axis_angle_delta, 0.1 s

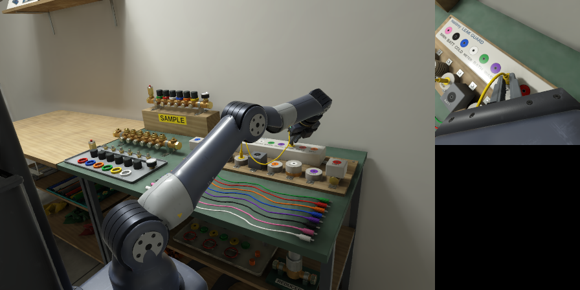R 778 -94 950, 37 48 -79, 79 -61 1, 12. Base. Camera -235 -432 1362, 77 53 -37, 54 -84 -8

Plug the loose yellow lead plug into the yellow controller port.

position: 0.0 0.0 -1.6; rotation: -0.53 0.82 -0.19 0.4; gripper: 0.0
